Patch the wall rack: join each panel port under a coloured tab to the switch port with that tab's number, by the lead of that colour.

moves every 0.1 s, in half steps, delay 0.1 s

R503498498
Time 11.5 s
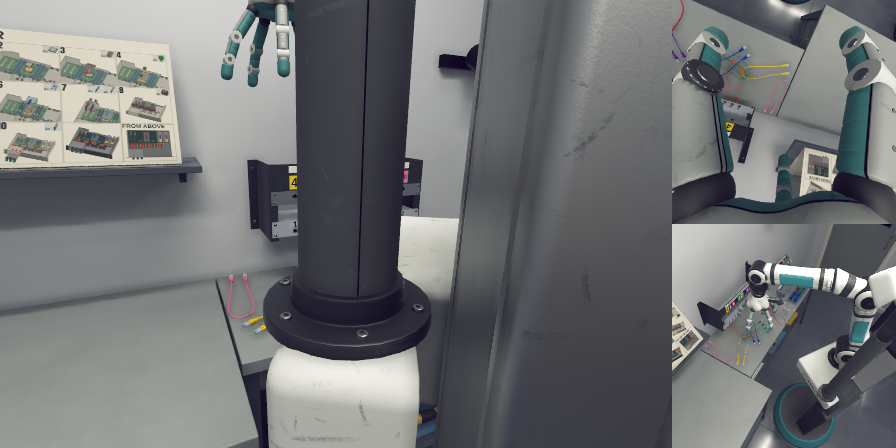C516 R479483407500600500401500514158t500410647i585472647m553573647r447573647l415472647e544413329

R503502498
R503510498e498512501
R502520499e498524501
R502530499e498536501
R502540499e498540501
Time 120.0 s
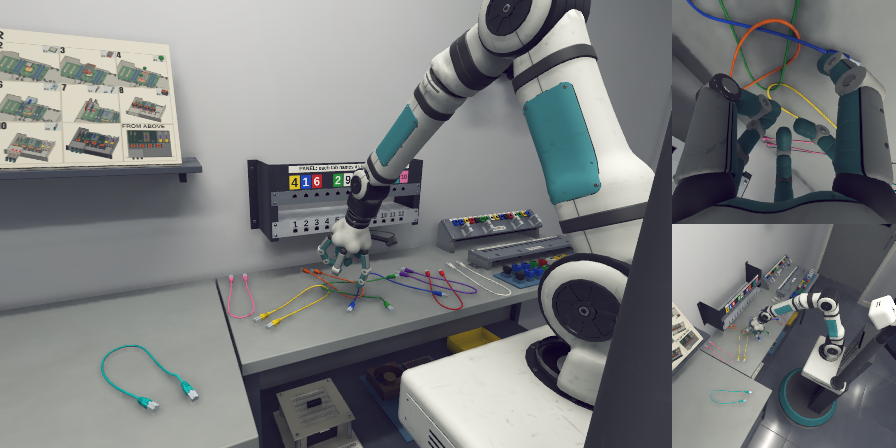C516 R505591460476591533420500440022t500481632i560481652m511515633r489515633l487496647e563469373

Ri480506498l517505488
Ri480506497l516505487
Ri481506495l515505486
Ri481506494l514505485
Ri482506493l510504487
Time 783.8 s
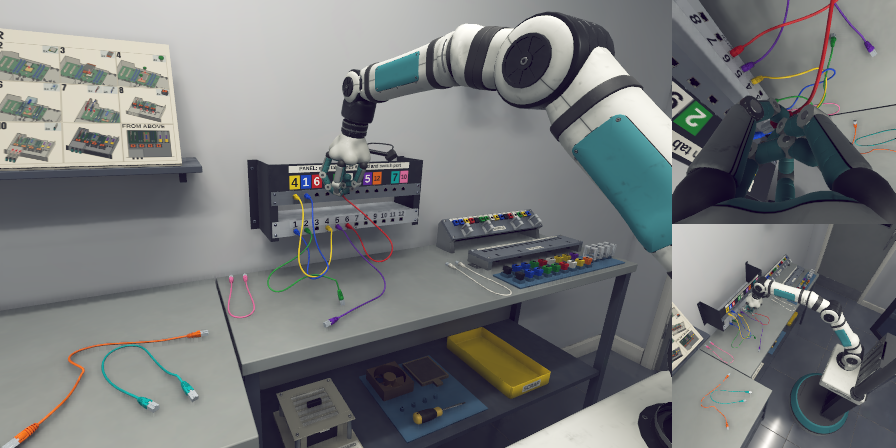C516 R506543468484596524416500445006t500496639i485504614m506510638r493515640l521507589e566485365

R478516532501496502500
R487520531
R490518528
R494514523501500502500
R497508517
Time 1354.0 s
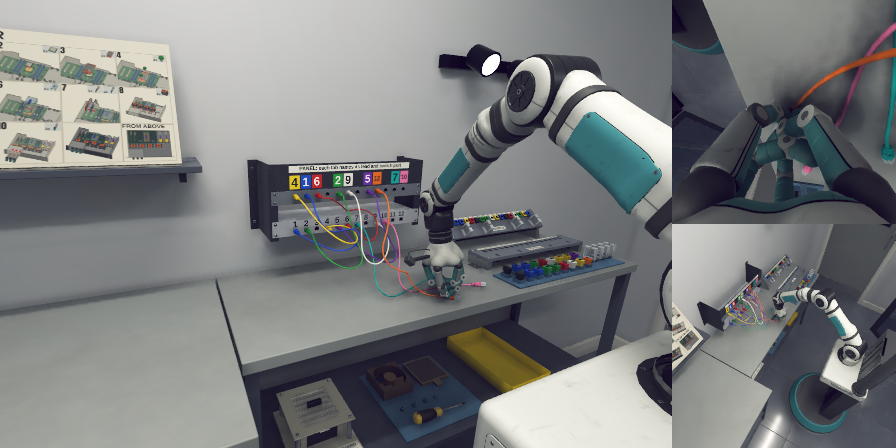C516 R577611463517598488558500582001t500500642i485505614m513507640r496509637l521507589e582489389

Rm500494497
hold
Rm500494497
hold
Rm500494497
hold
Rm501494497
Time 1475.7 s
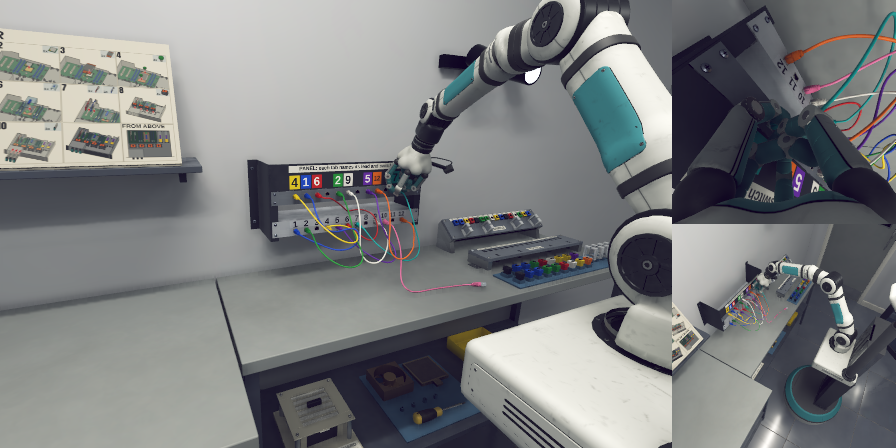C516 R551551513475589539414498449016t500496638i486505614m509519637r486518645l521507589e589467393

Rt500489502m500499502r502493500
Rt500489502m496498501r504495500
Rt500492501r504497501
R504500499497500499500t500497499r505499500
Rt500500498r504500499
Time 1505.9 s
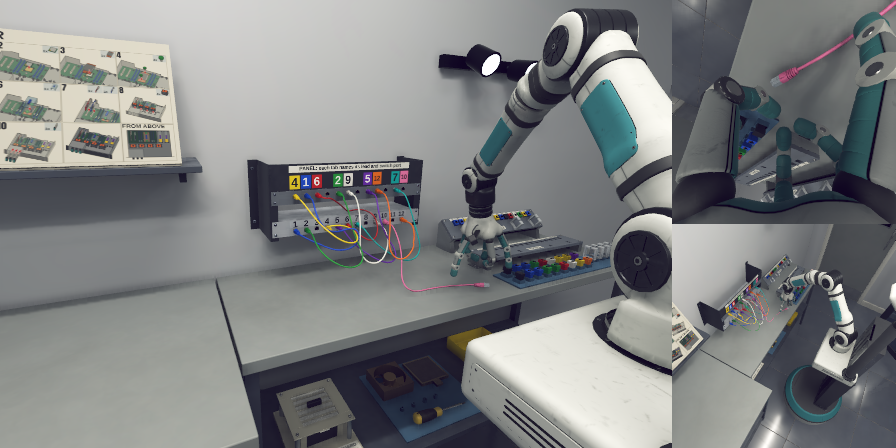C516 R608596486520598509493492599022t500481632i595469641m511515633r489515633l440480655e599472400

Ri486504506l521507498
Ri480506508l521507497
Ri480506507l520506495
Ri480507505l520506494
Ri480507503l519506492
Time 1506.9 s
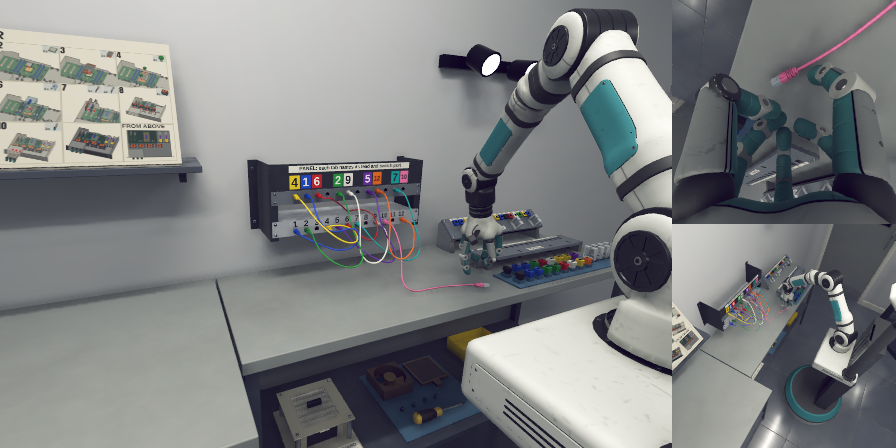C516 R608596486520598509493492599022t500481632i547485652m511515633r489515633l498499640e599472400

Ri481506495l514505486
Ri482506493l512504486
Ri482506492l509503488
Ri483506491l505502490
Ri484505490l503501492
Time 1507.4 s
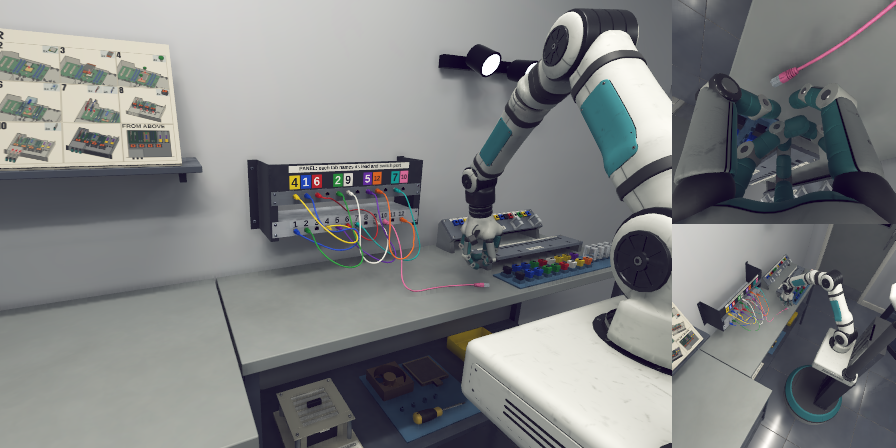C516 R608596486520598509493492599022t500481632i519494644m511516633r489515633l518505620e599472400

Ri485505489l502501493
Ri485505488l501501493
Ri486504487l501500494
Ri487504486l500500494
Ri488504486l500500494
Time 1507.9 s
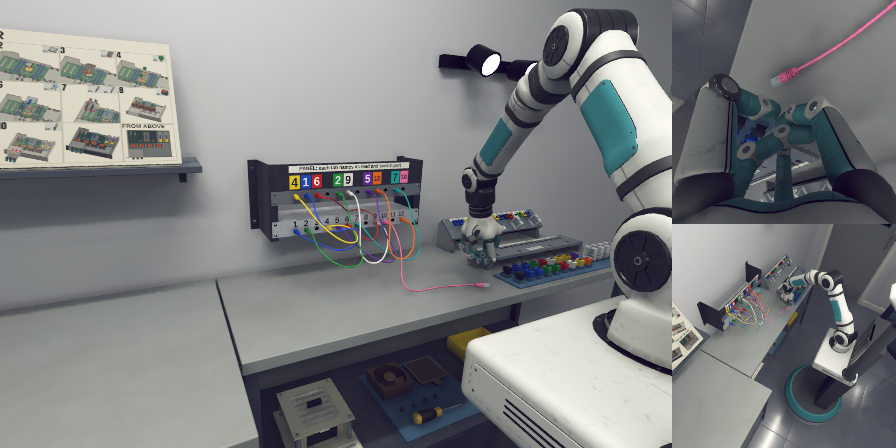C516 R608596486520598509493492599022t500481632i497501629m511516633r489515633l521507609e599472400

Ri489504485l499500494
Ri489504485l499499495
Ri490504485l498499495
R496514493499504503500i492503487l498498496
R488536489499506506500
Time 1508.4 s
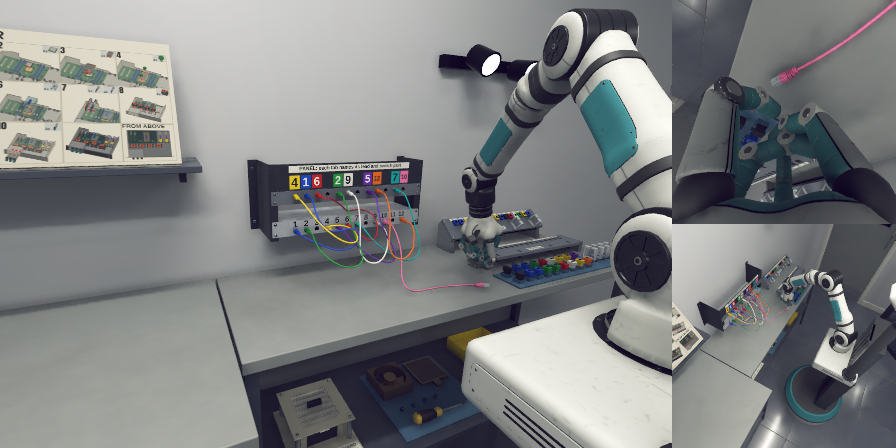C516 R608596486520598509493492599022t500481633i487504618m511516633r489515633l522508594e599472400

R485546486497506507500
R489544488497506507500l499499503
R494536492
R501532497499502503500
R504524499
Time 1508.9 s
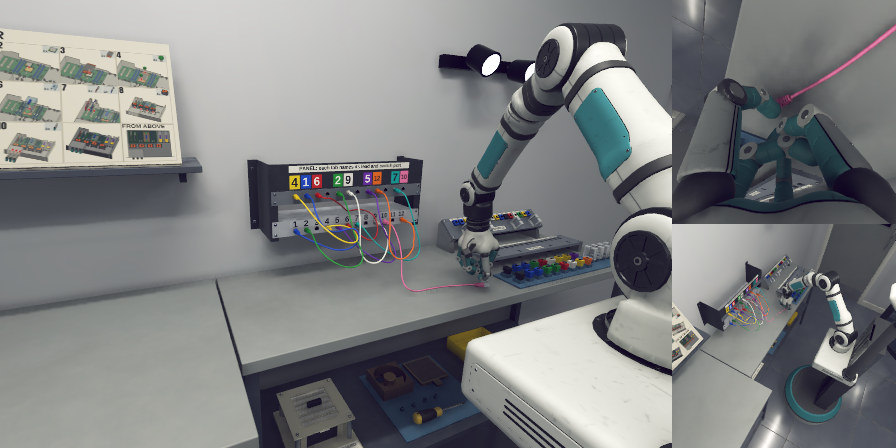C516 R605607484516599507499494600022t500481632i486504615m511516633r489515633l521507589e599476404

R504520499
R504514499
R502512499
R501510497
R501508497
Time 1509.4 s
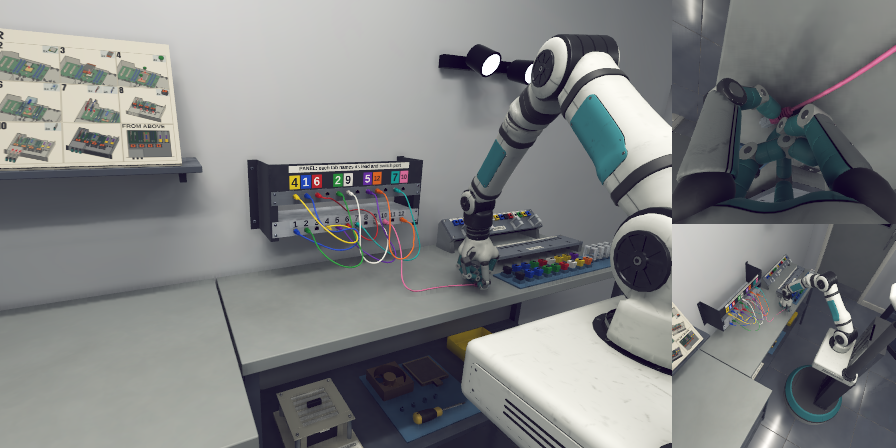C516 R606612484515599506499494600022t500481632i486504615m511516633r489515633l521507589e599479407

R502504499
hold
hold
Rt500504504m496494501r504494501
Rt500510508m495493501r505493501
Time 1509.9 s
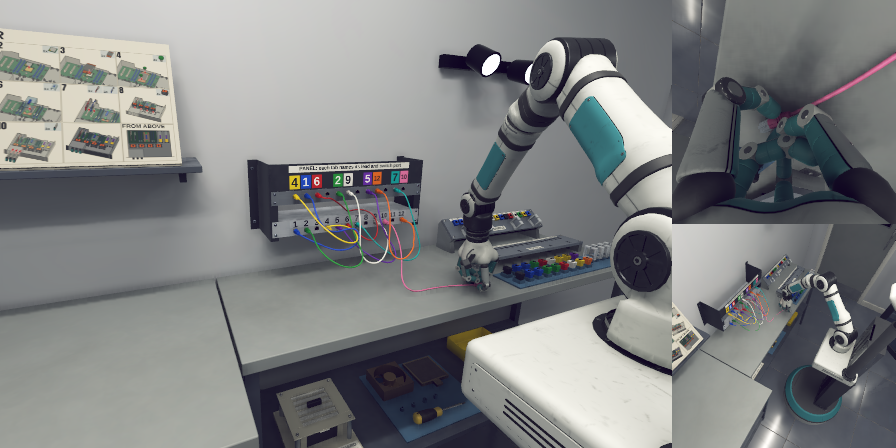C516 R606614484515599506499494600022t500481632i486504615m511516633r489515633l521507589e599480408

Rt500516501m495493501r505493501
Rt500521489m494492498r506492498
Rt500524481m494491497r506491498
Rt500524480m494491496
Rm494490495r504488495
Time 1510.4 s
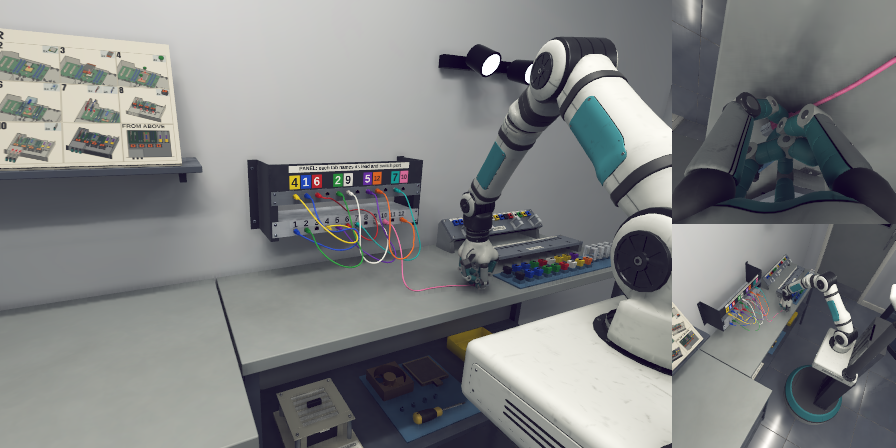C516 R606613484515599506499494600005t500495636i486504615m506510636r493513638l521507589e599480408

Rt500521482m495488493r505487493
R502504499t500520482r505486492
hold
hold
R502502499r504489494
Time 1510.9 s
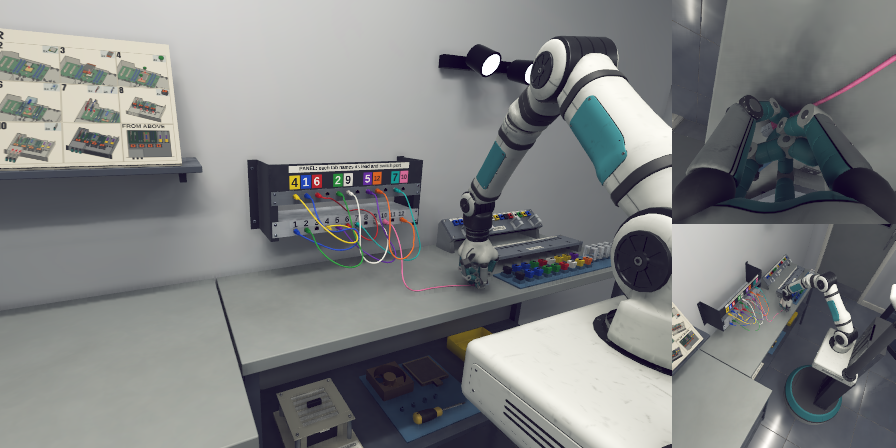C516 R606613484515599507499494600005t500496637i486504615m506511637r493514639l521507589e599479408

R502498496502500499500t500519482
R501492497r504488493
R499486496
R498480497t500518483
R498478497r505487492
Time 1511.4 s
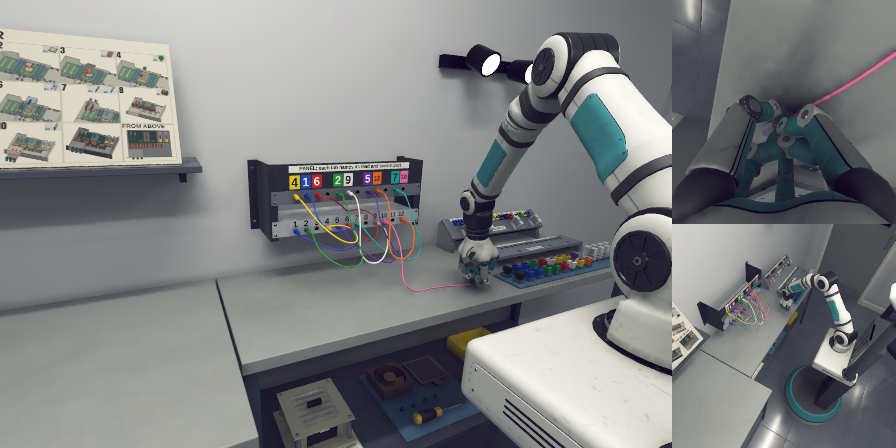C516 R606611483516599507499493600006t500497637i486504615m505511638r493515640l521507589e599478406

R496478498
R495480496
R498486497
hold
hold
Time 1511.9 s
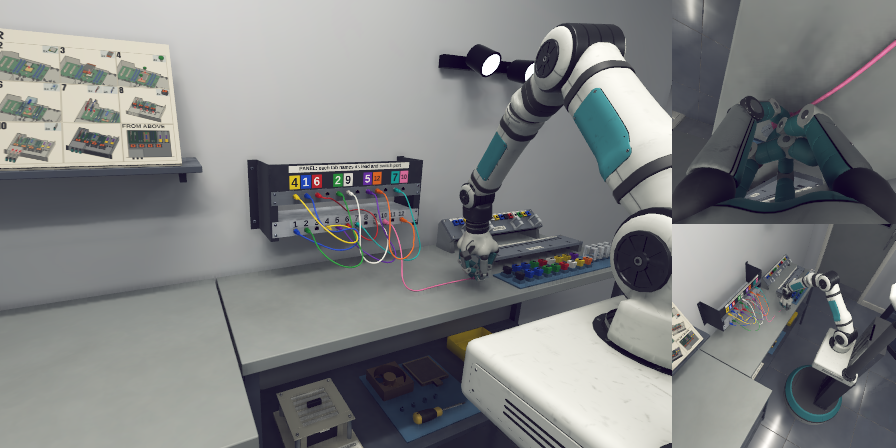C516 R605607483516598507499493600006t500497637i486504615m505511638r493515640l521507589e598476404

hold
R500498476497514502500
R499496452494526506500
R500496440494532509500
R500496440497532509500
R500496442497532509500
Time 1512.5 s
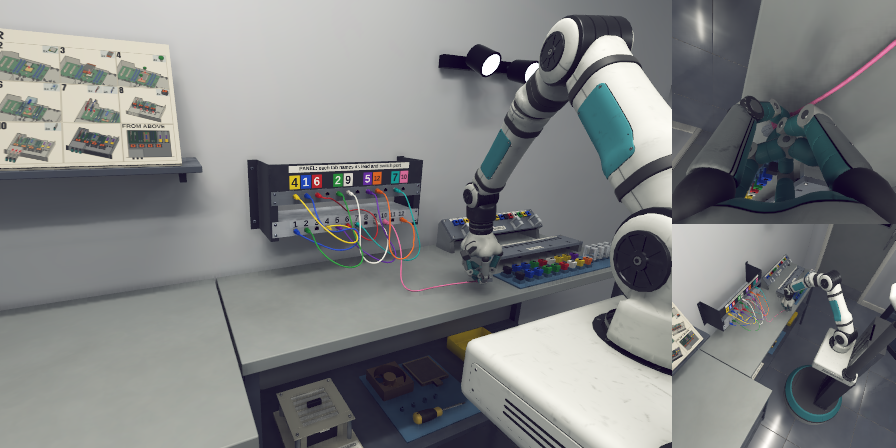C516 R604607475513599502514496599006t500497637i486504615m505511638r493516640l521507589e599473401

R498496443496532508500
R493498447496526508500
R486500451496522505500
R482500452498520504500
R480500453498520504500
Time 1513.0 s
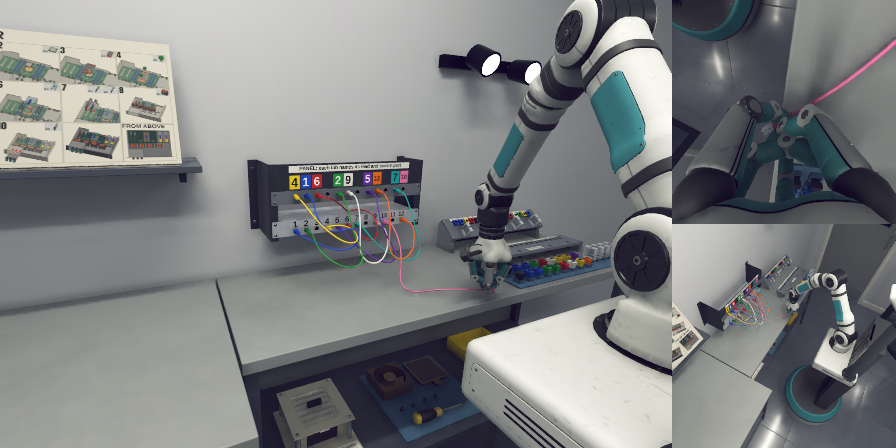C516 R603606462506600497538500593006t500498637i486504615m505512638r493516640l521507589e600467395

R482500452497518502500
R482500452497518502500
R482500452498520504500
R483500454498520504500
R482500452498518504500
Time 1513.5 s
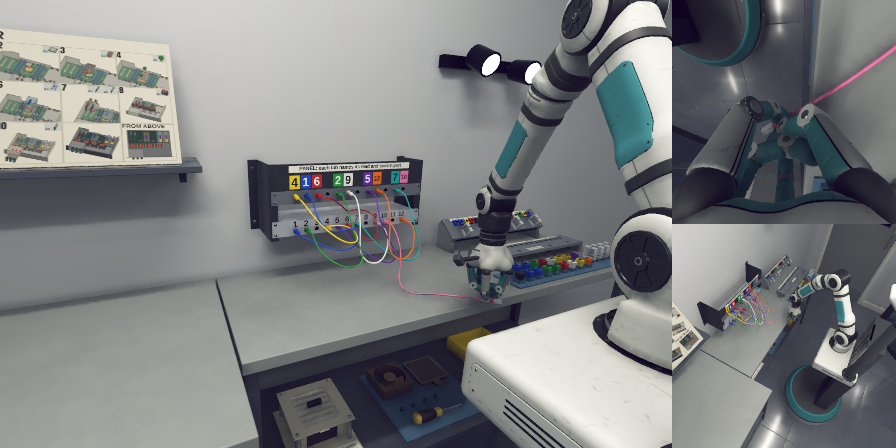C516 R597607448502600494556504583006t500497637i486504615m505511638r493516640l521507589e599463390

R483500454498516504500
R487500460498512504500
R494500473498504504500
R508500494498486504500
R522502514497472502500
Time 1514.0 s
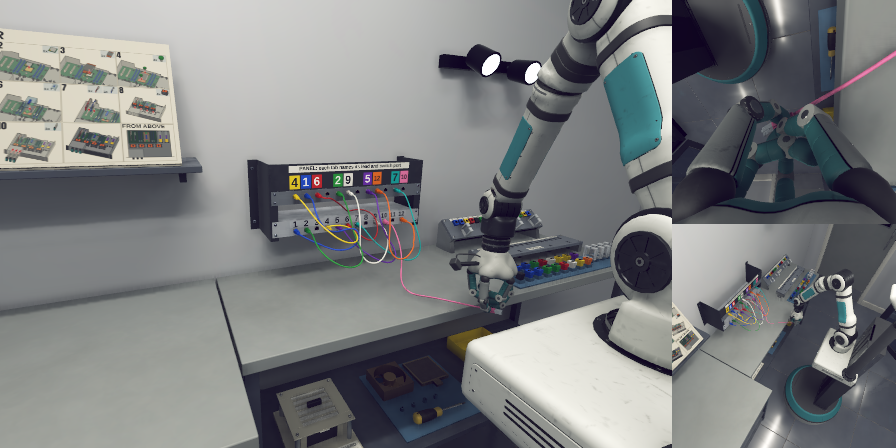C516 R593607438498600492565507576006t500497637i486504615m505511638r493516640l521507589e598461385

R527502523498464501500
R528502524498462501500
R527500523498464501500
R527500523498464501500
R524500525498462501500
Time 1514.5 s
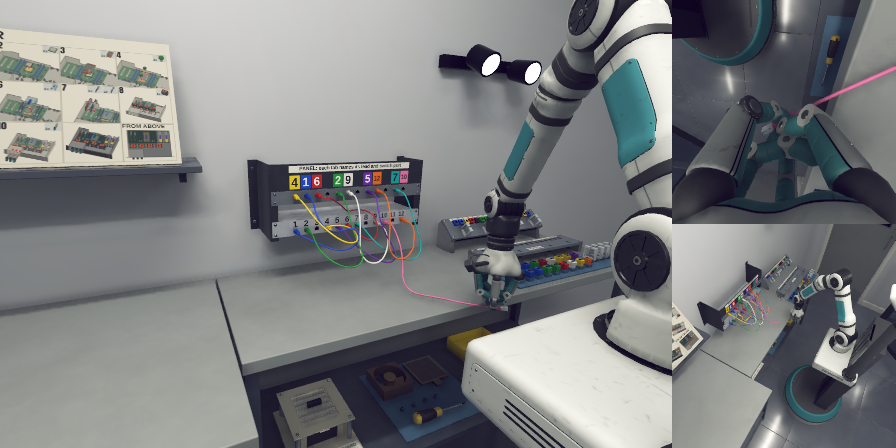C516 R599608442499599490542510590006t500498637i486504615m505511638r493516640l521507589e601463389

R522502529498464501500
R518502534498464501500
R515500536498464501500
R513500537498464501500
R513500537498464501500
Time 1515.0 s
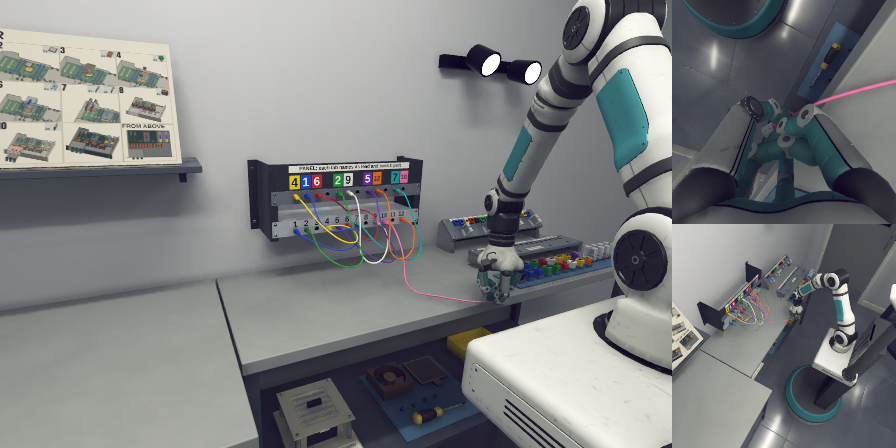C516 R605609450502599488509512599006t500497637i486504615m505511638r493516640l521507589e603467395

R513500537497462499500
R511500538497462499500
R505502535498464501500
R498502533501464502500
R492502532501464502500
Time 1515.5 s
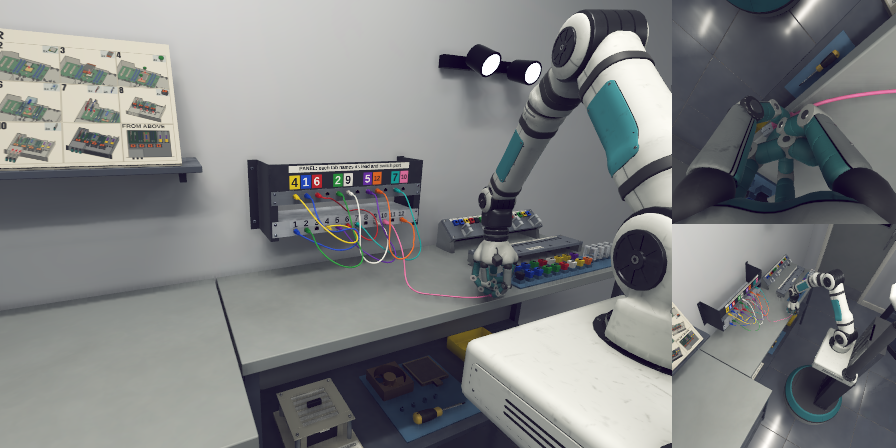C516 R608609462506599487472514595006t500497637i486504615m505511638r493516640l521507589e603472401

R490500531500464500500
R489500529500464500500
R487502528499466503500
R490504521499474503500
R493506514500482500500
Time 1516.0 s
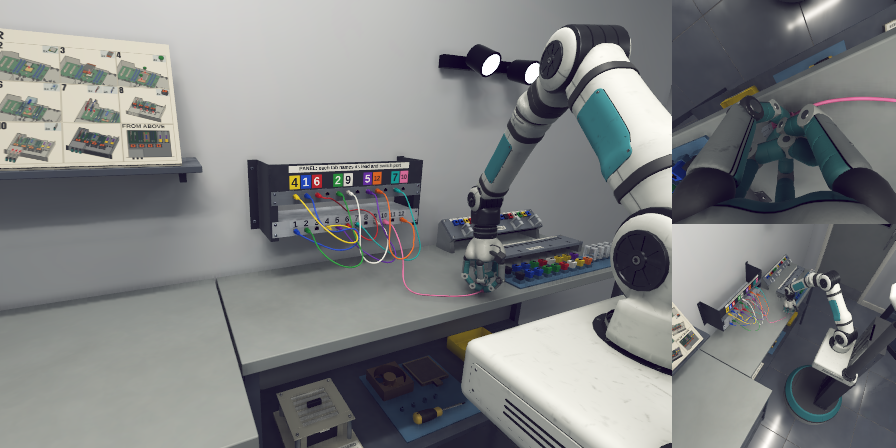C516 R605610470509599489445514582006t500497637i486504615m505511638r493516640l521507589e601476405

R492506510502486499500
R492504506500490500500
R496502501500494500500
hold
hold
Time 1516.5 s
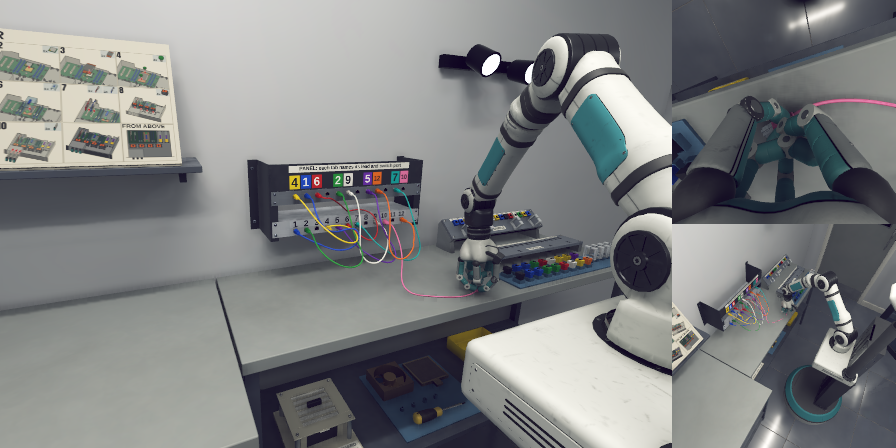C516 R603612473510599489433514573006t500497637i486504615m505511638r493515640l521507589e599478407

R494500494500502500500
R486500490
R481498486500504500500
R479496487
R481498489501504502500
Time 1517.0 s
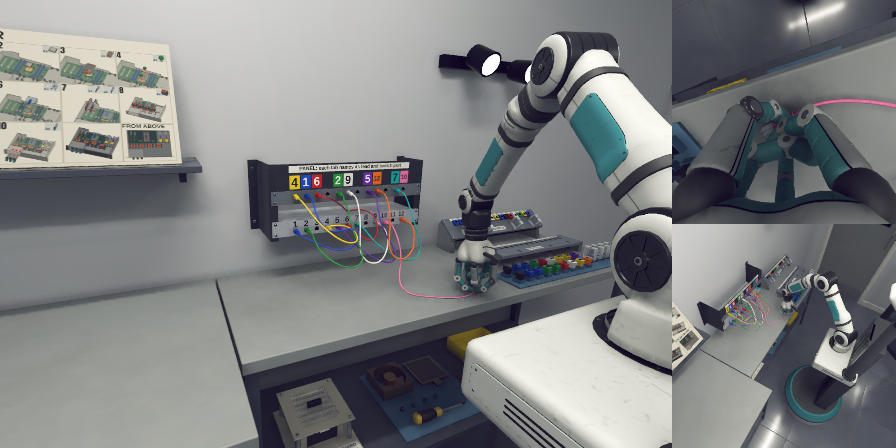C516 R600612472510599489434514574005t500498637i486504615m505511638r493516640l521507589e598478406

R483498490
R490498492
hold
hold
hold
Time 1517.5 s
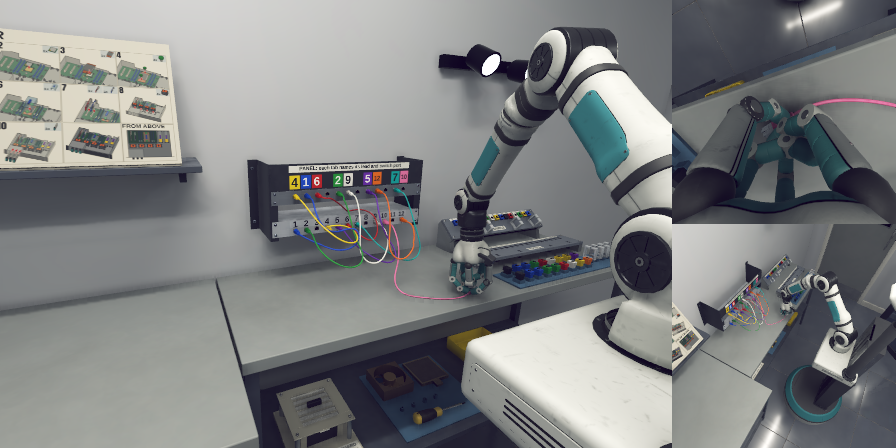C516 R597612470509599490435514575006t500497637i486504615m505511638r493516640l521507589e597477405

Rt500491502m506507503r496503502
Rt500489503m510509507r497498503
Rm511508506r498494501
Rt500489502m504502504r500492500
Rt500494500m498498502r502493500
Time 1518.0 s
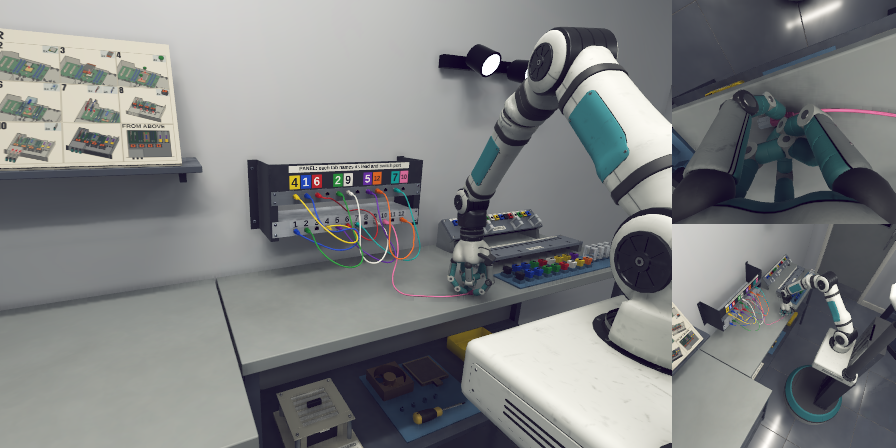C516 R597611470509599490435514575017t500488640i486504615m512517642r490514642l521507589e597477405

Rt500499498m495495500r501502502
Rt500503498m494496500r500505502
Rm494496500r499506502
Rm496499501r498508503
Rm500503502r497511504
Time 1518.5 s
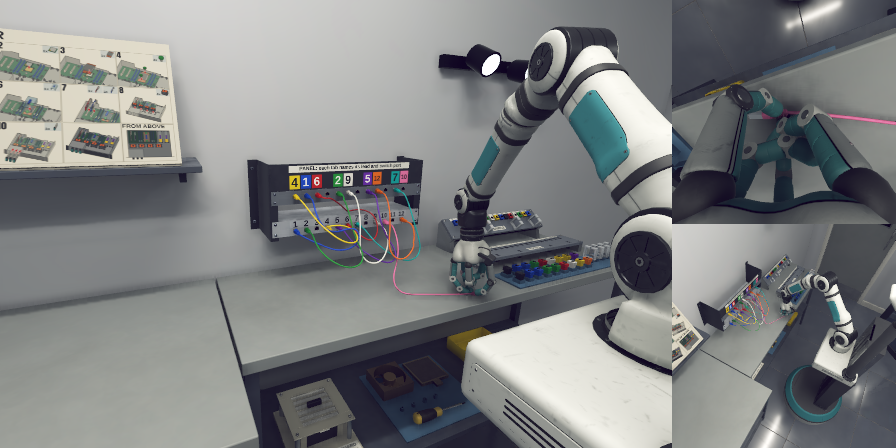C516 R597611470509599490435514575013t500484638i486504615m508512642r492511642l521507589e597477405

Rt500500501m504507503r497514505
Rm506507502r497515506
Rt500499501m506505500r497514505
Rm507503500r496511505
hold
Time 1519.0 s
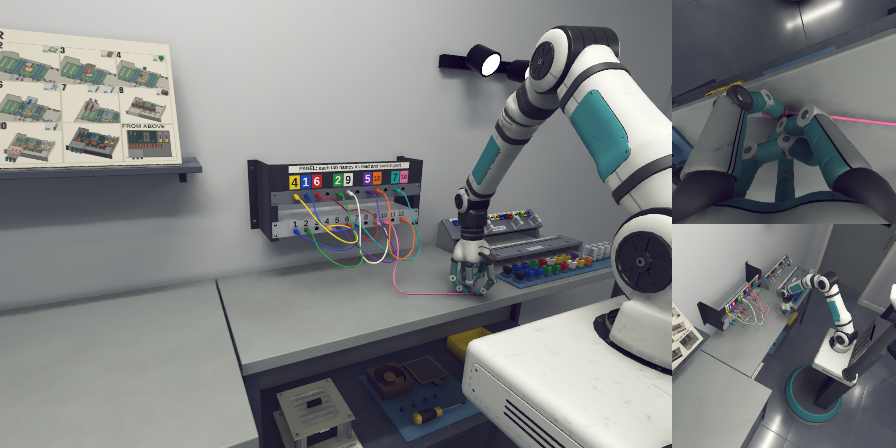C516 R597611470509599490435513575019t500485639i486504615m509516644r492517644l521507589e597476405

Rt500499502m498498500r497496501
Rr495494501
Rt500498502m495498500r494493501
Rt500498502m495498500r493496502
Rt500498502m496499501r495501503
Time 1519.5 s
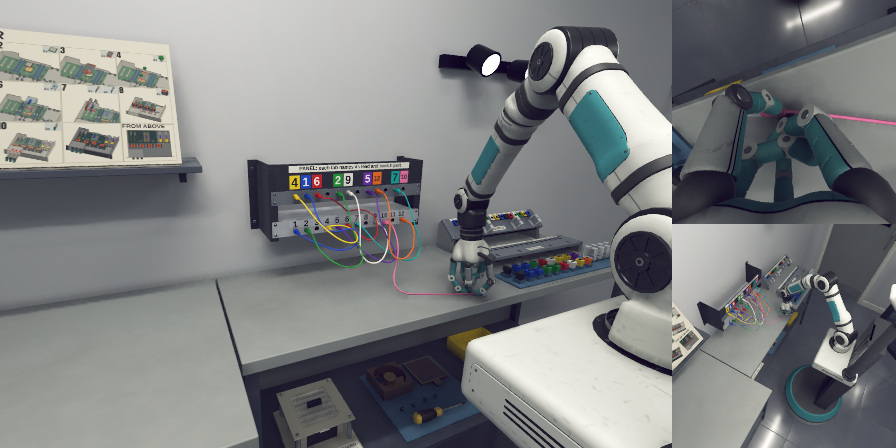C516 R596611470509599490435513575016t500483641i486504615m510514643r490511643l521507589e597477405

Rm498501502r497508504
Rt500499501m501503502r500514504
Rm505505502r502514503
R502500499
R501494497
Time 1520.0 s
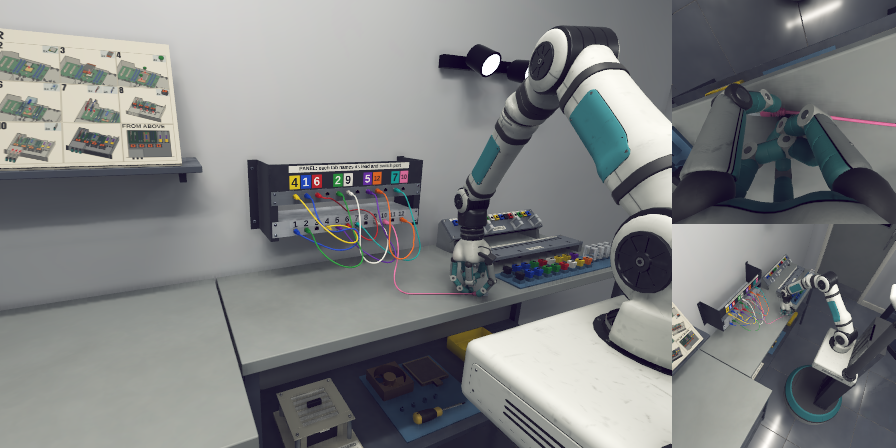C516 R597611470509599490435513575017t500481643i486504615m507514644r489512644l521507589e597476405

R501486497m502500499r499499500
R501482497r497494499
R503480498502506499500t500499501m499497500r499493499
R503482498504510499500m499497501r500496501
R503490498503508501500t500500501m498497501
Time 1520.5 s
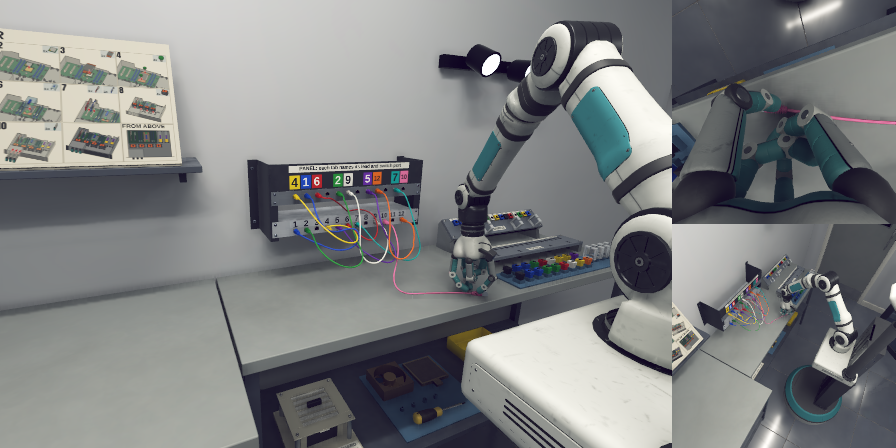C516 R597608470509599490436513576021t500481644i486504615m510516644r489515645l521507589e597475403

Rm499498501
Rm500499502
hold
hold
R502492499503504501500
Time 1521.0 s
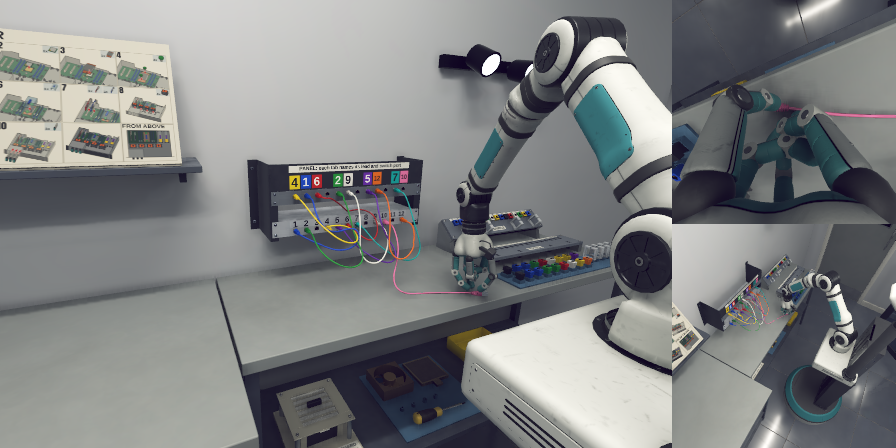C516 R597607470509599491439512578019t500481645i486504615m510513647r490513646l521507589e597474402

R503488498504510499500
R504484499509520499500
R507482503513528498500
R508480502515532497500
R508480502514534495500
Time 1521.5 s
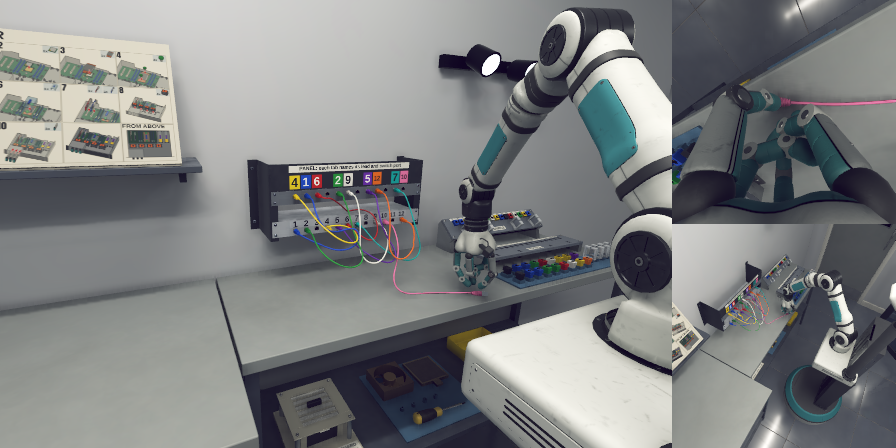C516 R598604470508600496450508586019t500481645i486504615m510513647r490513646l521507589e598471399

R507480500513534494500
R507480500513534494500
R507482500513534494500
R507482503512532492500
R507480503510532490500
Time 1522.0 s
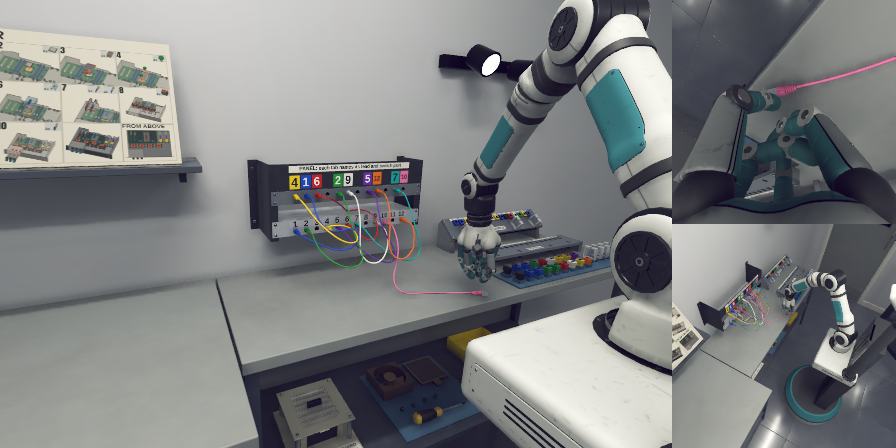C516 R600600471513599504477499597019t500481645i486504615m510513647r490513646l521507589e597467394

R506482501510530490500
R504488499508520494500
hold
hold
hold
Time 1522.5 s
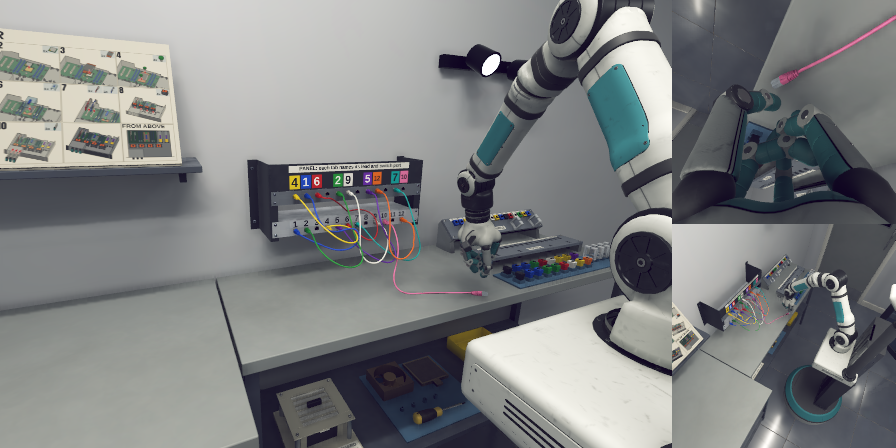C516 R601596472521597509500491600019t500481645i486504615m510513647r490513646l521507589e596465392

hold
R499518496496504512500
R496538493494508523500
R497542495495508525500
R498536497497504521500
R498528497497502514500
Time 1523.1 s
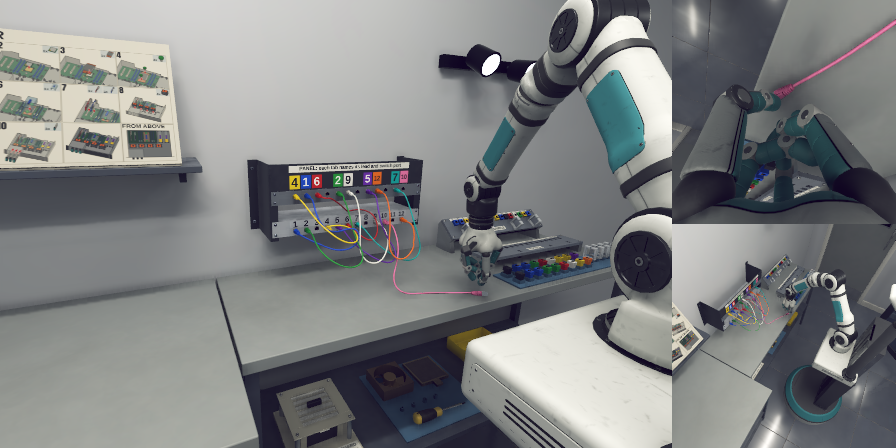C516 R600602471509600505505495600019t500481645i486504615m510513647r490513646l521507589e598468396

R498522497498502508500
R501516497
R501514497
R501514497
R500512500
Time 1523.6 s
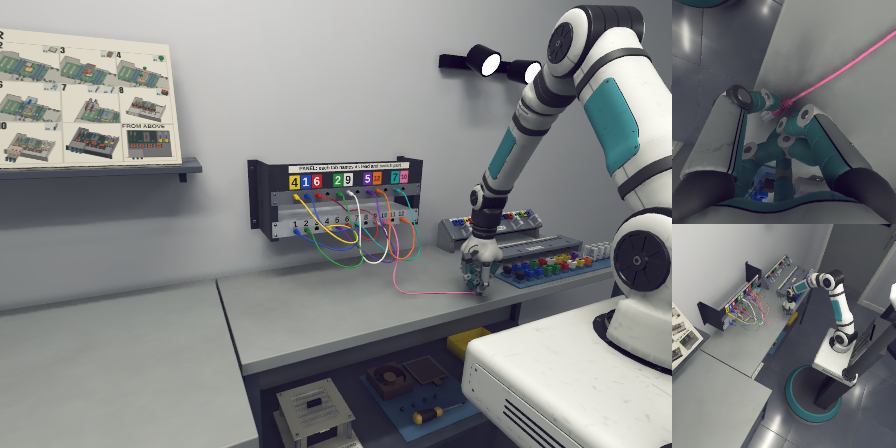C516 R599609471502600503507497600019t500481645i486504615m510513647r490513646l521507589e600471399

R502508499
R501502497
R499500488500506500500
R499498481500510500500
R499498477500512500500
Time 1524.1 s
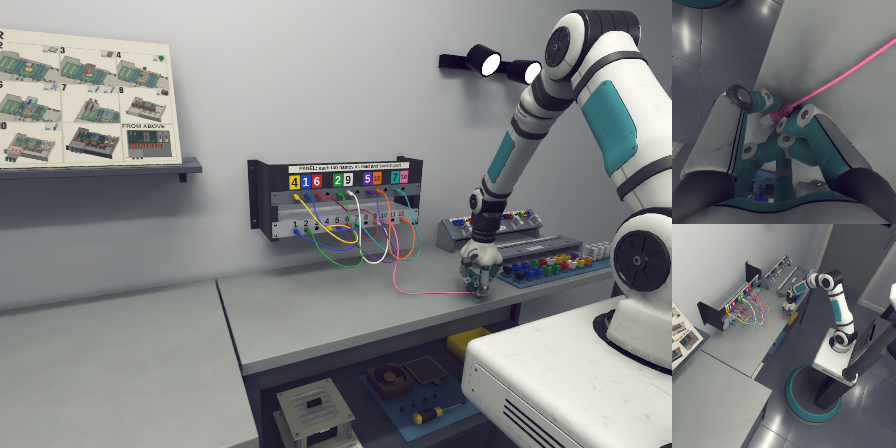C516 R599611470502600503509497600018t500481645i486504615m509513647r490513646l521507589e600472400

R498498475500512500500
R498498475500514500500
R499500477500514500500
R498498479500512500500
R497498478500512500500
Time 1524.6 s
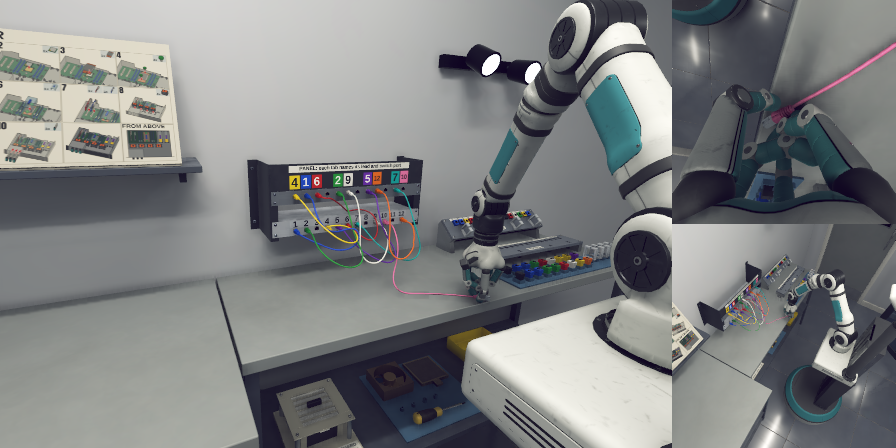C516 R599611464502600503520496598019t500481645i486504615m510513647r490513646l521507589e600469397

R497498481500512500500
R495500482500510500500
R495498482500510500500
R495498482500512500500
R497498481500512500500
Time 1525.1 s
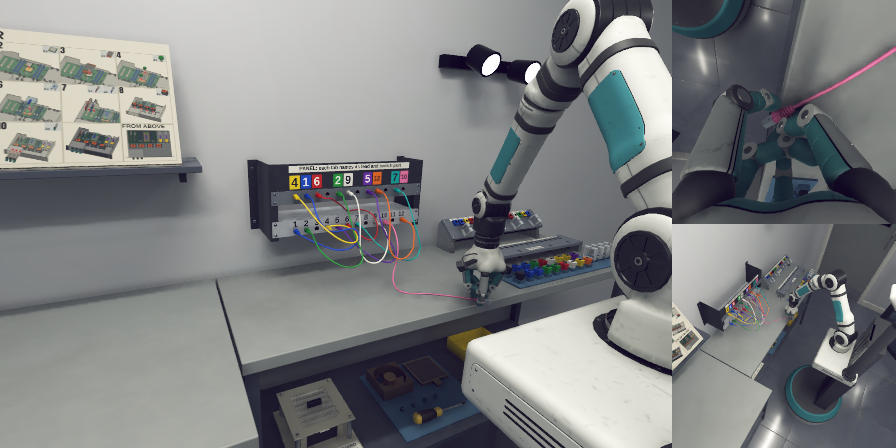C516 R597611459503600503530496595018t500481645i486504615m510513647r490513646l521507589e599467395

R496498483500510500500
R497500488500506500500
hold
R502498499
hold
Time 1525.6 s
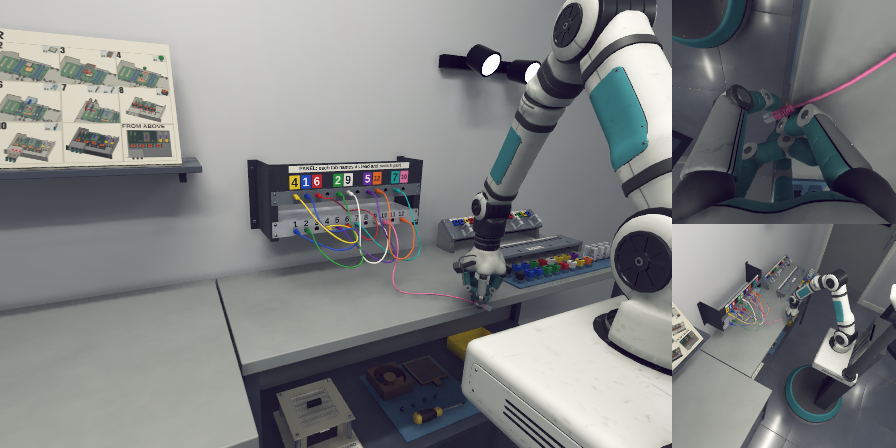C516 R596611456503600503537496593018t500481645i486504615m509513647r490513646l521507589e598466394

hold
hold
hold
hold
hold
